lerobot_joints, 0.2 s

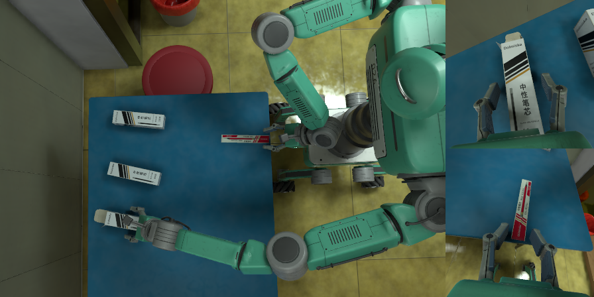R joints 89 -11 61 115 42 100 138, 374 48 16, 74 -5 -67, -7 -100 0, 41. L joints 87 20 61 39 109 29 5, 825 297 25, 63 -15 -77, -23 -97 0, 74. Torso joints 235. Camera 535 235 1362, -1 -12 -99, -100 5 0
{"right_j1.pos": 88.9, "right_j2.pos": -10.5, "right_j3.pos": 61.0, "right_j4.pos": 114.7, "right_j5.pos": 42.3, "right_j6.pos": 99.7, "right_j7.pos": 137.9, "right_grip.pos": 36, "left_j1.pos": 87.1, "left_j2.pos": 19.7, "left_j3.pos": 60.9, "left_j4.pos": 39.0, "left_j5.pos": 108.9, "left_j6.pos": 29.2, "left_j7.pos": 4.7, "left_grip.pos": 64, "t1.pos": 235.0}

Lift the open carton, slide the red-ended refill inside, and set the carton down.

{"right_j1.pos": 88.9, "right_j2.pos": -10.5, "right_j3.pos": 60.9, "right_j4.pos": 114.5, "right_j5.pos": 42.2, "right_j6.pos": 99.5, "right_j7.pos": 137.8, "right_grip.pos": 36, "left_j1.pos": 86.7, "left_j2.pos": 19.3, "left_j3.pos": 61.2, "left_j4.pos": 38.1, "left_j5.pos": 109.1, "left_j6.pos": 29.2, "left_j7.pos": 4.2, "left_grip.pos": 64, "t1.pos": 235.0}
